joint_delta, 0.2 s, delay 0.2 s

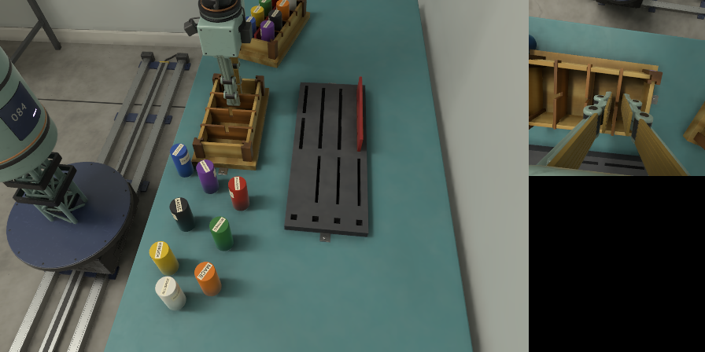R joints -6 42 113 0 25 5, 739 69 48, 0 0 -100, 0 100 0, 21. Torso joints 155. Camera 968 -684 775, -13 56 -82, 99 14 -5

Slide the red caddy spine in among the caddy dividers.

R500470490499541511501
